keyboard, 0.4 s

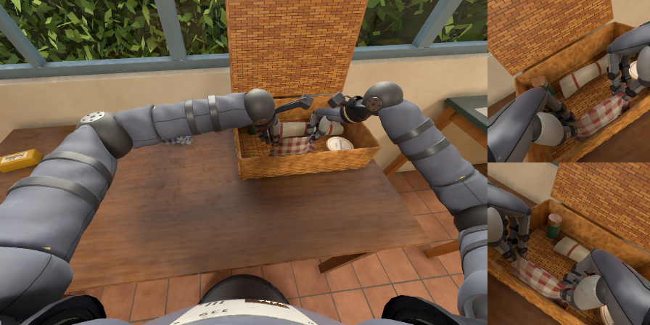R 218 428 437, -26 96 -14, -25 7 97, 0, tips 14 38 124, 21 51 126, 4 52 125, -12 46 121, -27 69 109. L 104 428 425, 29 95 -8, -3 -7 -100, 0, tips 14 -37 125, 21 -51 126, 4 -54 125, -12 -47 121, -27 -49 109. Base. Head 0 52. Camera 595, 0 79 62, 100 0 0

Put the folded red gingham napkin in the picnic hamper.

R> f10 k1 L> f10 k1 x1
